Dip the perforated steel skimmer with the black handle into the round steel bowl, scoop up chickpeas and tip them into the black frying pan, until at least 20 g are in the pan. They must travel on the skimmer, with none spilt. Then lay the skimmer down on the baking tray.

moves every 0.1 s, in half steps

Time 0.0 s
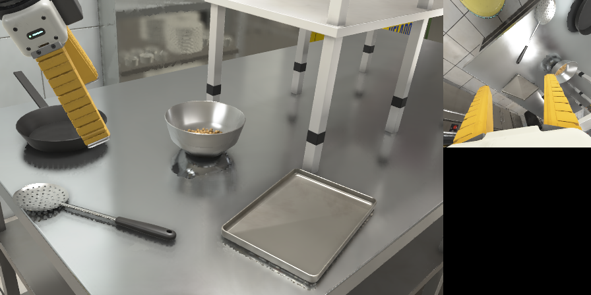C528 R461563388531590531469479593111e329503359

R500500500500500500460
R498504502498496498460
R497510507497490495460
R493520514493478487460
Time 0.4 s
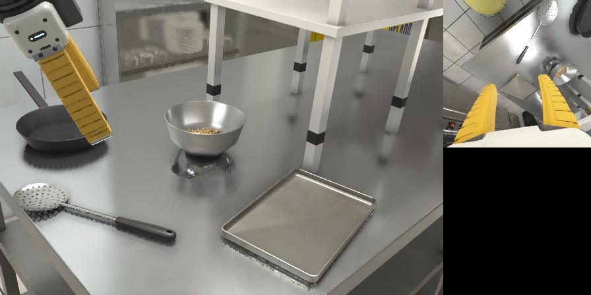C528 R460564389532590531464482591078e329504358

R489532523487464480468
R487544532480452476500
R484552538475442471500
R482556539473436469500
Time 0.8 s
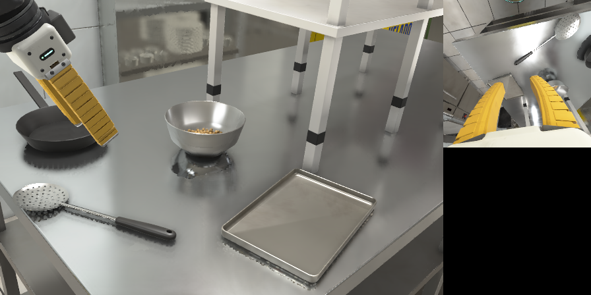C528 R457574396538588529431505572059e325507350

R480558539471434472500
R482560541470434474500
R482558541470436478500
R481558541469434480500
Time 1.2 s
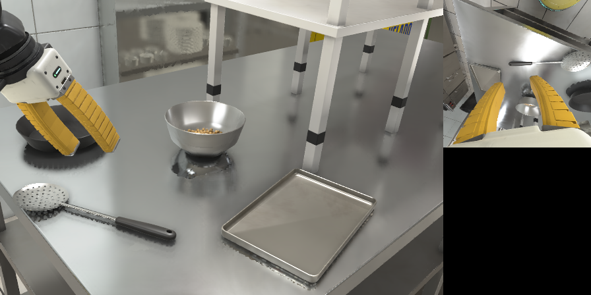C528 R453587405540587529410533528059e328507340

R479560544467432483500
R479558542466434485500
R479558542466432487500
R481558541467430491500
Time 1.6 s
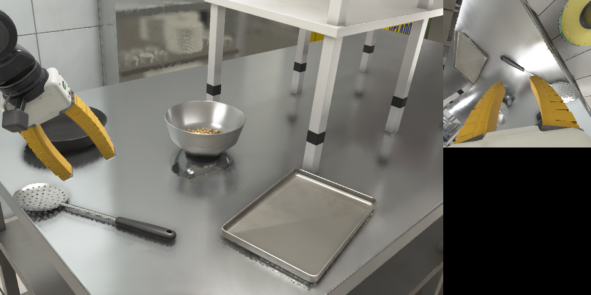C528 R449600413537589526414544473059e342501336

R481560541468430495500
R481560543469430499500
R479558542471430500500
R480554537474434504500
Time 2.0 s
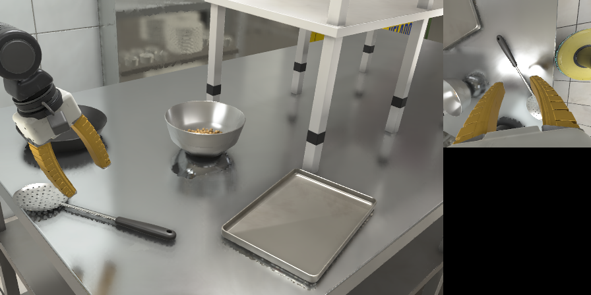C528 R444613422527594522443534425059e361492346

R483548533479440505500
R487536525485454505500
R491522516491470504500
R495510507495484503500
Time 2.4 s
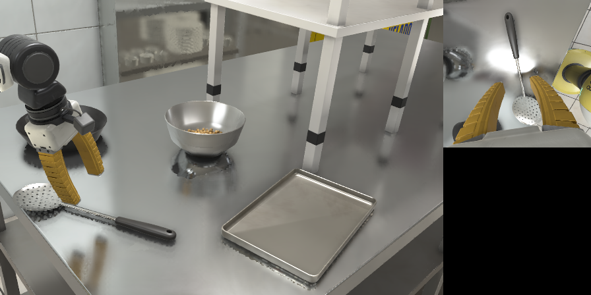C528 R442619427519596519467524409059e374489358

hold
hold
R500500500500500502462
R500510502497500505500
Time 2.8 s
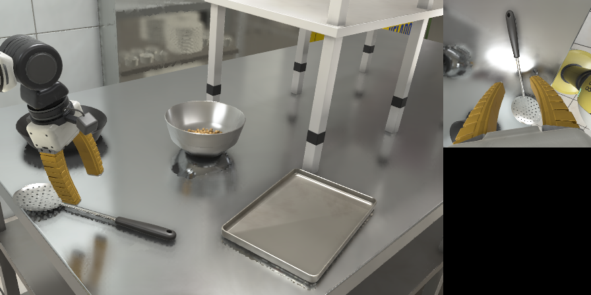C528 R442620427517597518468523408059e375489359

R502522502492500508500
R503538505483500516500
R503550505478500521500
R506554507480500519500
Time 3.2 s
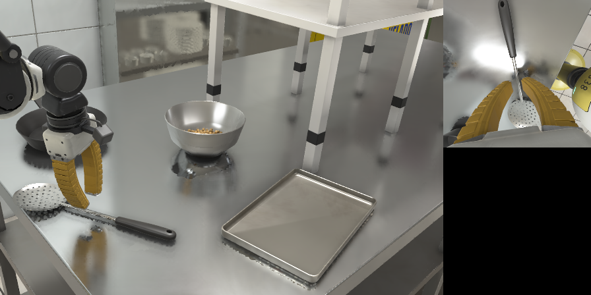C528 R443629428506600506466508406022e387490371

R503552503485500516500
R500542502490500510500
R500534502
R500522500
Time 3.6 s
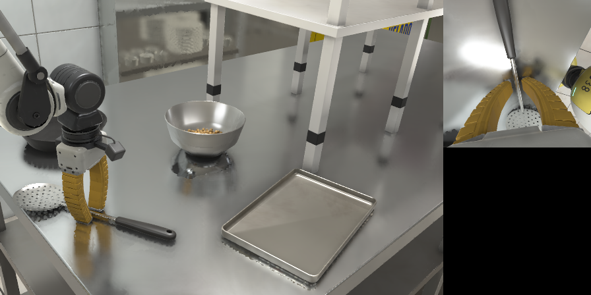C528 R443637429501600501466501406022e399494383

R500514500
R500514500498500502500
R500514500498500500496
hold
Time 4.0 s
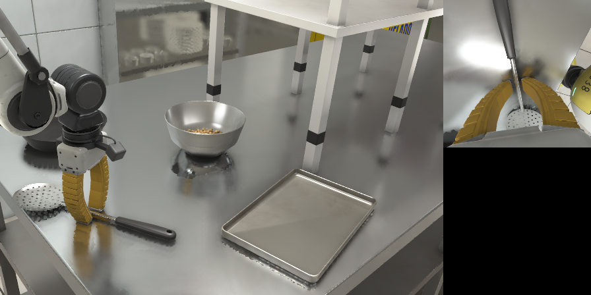C528 R443637429500600500466500406022e400494384

R500512500500500500500
hold
hold
R500514500
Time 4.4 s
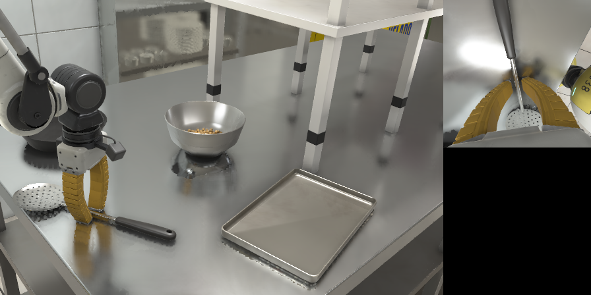C528 R443637429500600500466500406022e399494384

hold
hold
R500508498500500500504
R500504498500500500490
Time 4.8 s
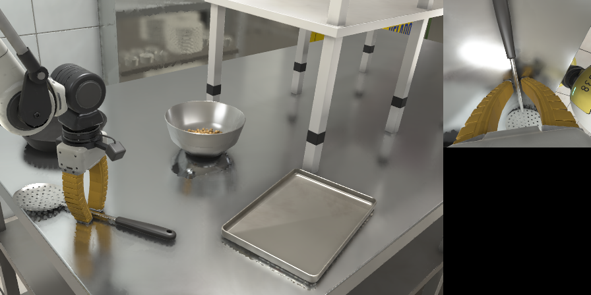C528 R443637428500600500466500406015e399494384

R500506498500502500491
R502506500500502500493
R502504502500500500500
R502504502500500500497
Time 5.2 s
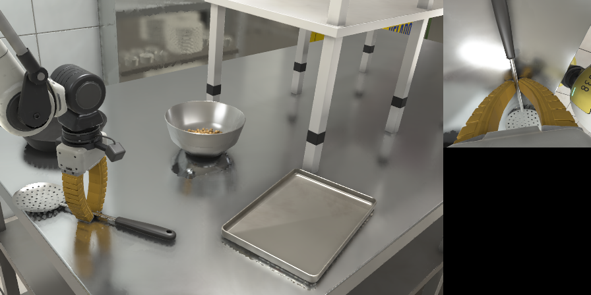C528 R443637428500600500466500406008e399494384

hold
hold
R502502502
R502500502
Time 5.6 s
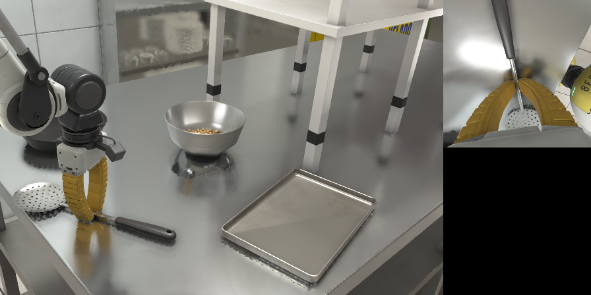C528 R443637428500600500466500406008e399494384

hold
R500500500
R500494500
R500484500500500498500
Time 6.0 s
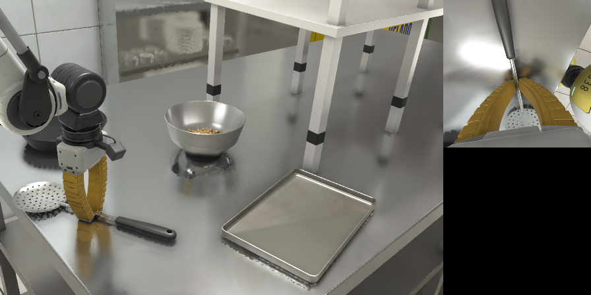C528 R443636428500600500466500406007e399494383

R502464502497502497500
R505444503495502495500
R517422511492504492500
R529410520489506488500
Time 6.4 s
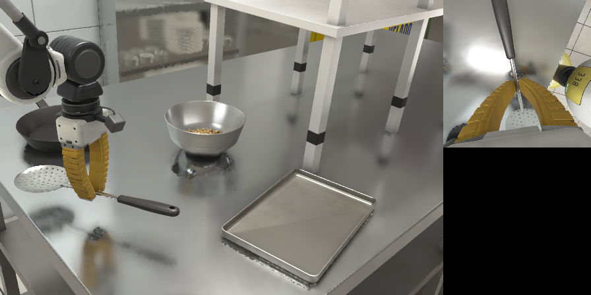C528 R444625429503600496464498407007e391491376

R546406533486508485500
R556410541485508481500
R568416548483508479500
R573418553483510477500
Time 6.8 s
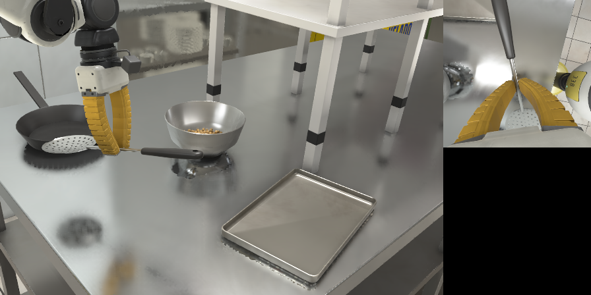C528 R458603439517597482457491410007e388490374

R581426558482510475500
R581432558482510473500
R586434563479510472500
R588440564479510472500
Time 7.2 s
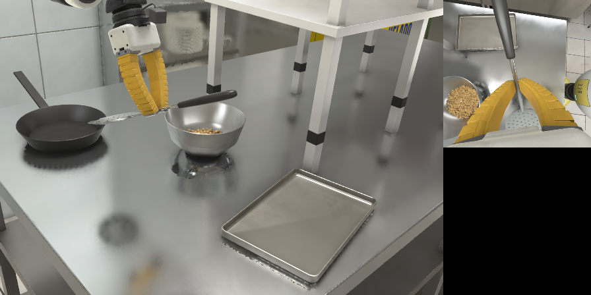C528 R475589451531589467448487416007e395493386

R588450564481508471500
R592454565480508467500
R595460569480510466500
R596466571480510466500
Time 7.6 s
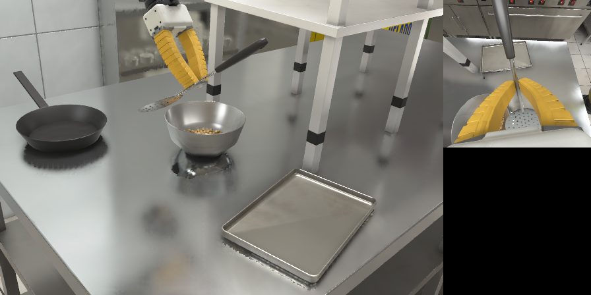C528 R492580463544577454440488421007e405502403

R596472571480508464500
R593478569480506464500
R586484563482506467500
R576488555485504471500
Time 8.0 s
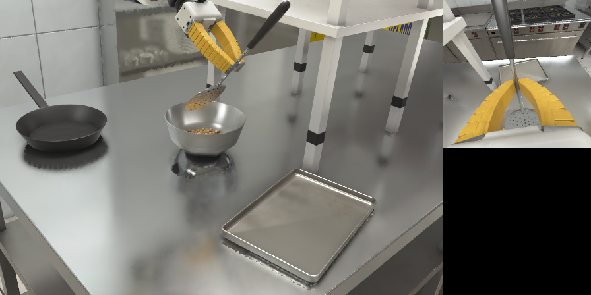C528 R511575478557558442433492427007e416521422

R556494541488502476500
R534498525492500483500
R517498511
hold
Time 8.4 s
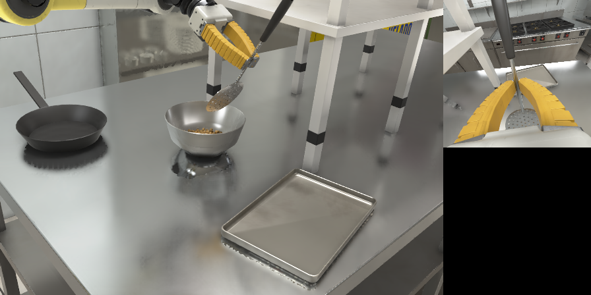C528 R519574484562547437431496428007e420533430

hold
hold
R497510503496500493500
R491520506492500490500
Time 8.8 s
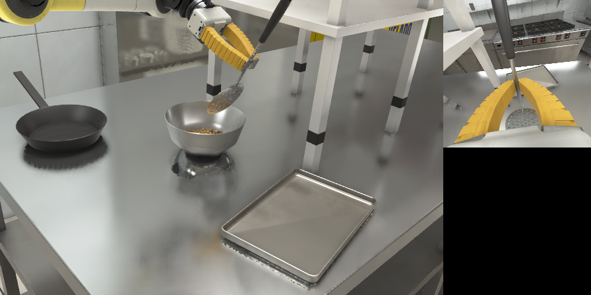C528 R519575484564544437431497428007e420533430

R490534508489500488500
R492546508492500490500
R497552503
R500550500
